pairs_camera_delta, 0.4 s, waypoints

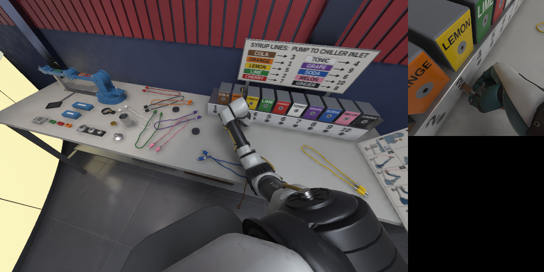R 218 -103 821, -23 11 97, 96 19 20, 6, tips 15 33 124, 15 64 125, 7 43 70, -10 41 63, -21 39 57. Base. Head -25 48. Camera 600, 1 -64 -76

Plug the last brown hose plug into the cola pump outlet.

position x=+6 y=-4 z=-63 rotation rx=+1.2 ry=-2.5 rz=-10.3 grip=+6 thumb thumb_x=+1 thumb_y=-5 thumb_z=+0 index index_x=-1 index_y=+2 index_z=+0 middle middle_x=-1 middle_y=+1 middle_z=+4 ring ring_x=+0 ring_y=+0 ring_z=+3 little little_x=+0 little_y=+0 little_z=+3 | base forward=+0 left=+0 turn_left=+0.0
